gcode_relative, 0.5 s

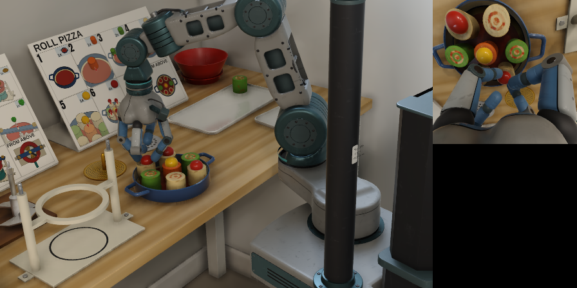R 506 182 72, 0 0 -100, 75 66 0, 20, tips 0 -19 157, 21 0 125, 0 20 159, -21 0 125. Camera -734 980 812, 70 -57 -44, -65 -76 -5

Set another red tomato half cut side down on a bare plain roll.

G91 G1 X0.0 Y0.0 Z0.0 A0.0 B0.0 C0.0 S46.3
M100 (thumb) 0.0 -21.0 2.1
M100 (middle) 0.0 24.7 4.5
